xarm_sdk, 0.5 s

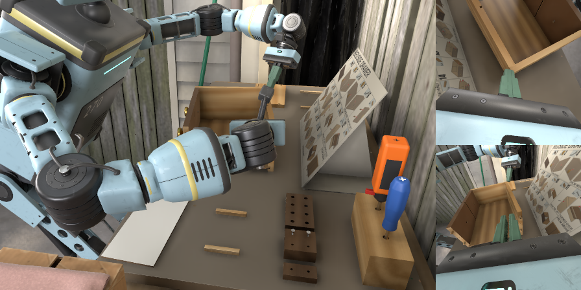R 571 -130 198, -2 97 -25, 100 4 7, 6. L 575 273 163, -29 -52 -80, -85 53 -4, 0. Base. Camera 618 -916 551, -16 87 -46, 98 18 0
right.set_servo_cartesian([570.5, -129.8, 197.8, 165.1, -75.1, 106.4])
right.set_gripper_position(46)
left.set_servo_cartesian([575.1, 273.3, 163.3, -177.1, -36.6, -123.5])
left.set_gripper_position(0)
base.move(0.0, 0.0, 0.0)

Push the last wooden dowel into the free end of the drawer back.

right.set_servo_cartesian([578.5, -97.1, 201.6, 121.3, -49.0, 163.7])
right.set_gripper_position(1)
left.set_servo_cartesian([580.6, 273.5, 152.5, -160.7, -26.3, -160.7])
